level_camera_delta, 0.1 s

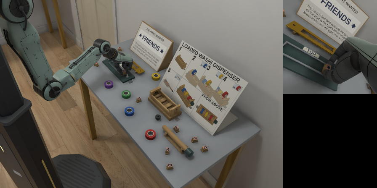R -95 958 1207, 2 100 2, 86 -3 51, 5, tips 20 40 148, 21 74 151, 8 54 76, -13 51 67. Base. Camera 996, 1 69 73, 100 -1 0

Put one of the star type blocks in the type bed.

R500501500500500500495t501510497i502490497m500499501r500499501 B500500500
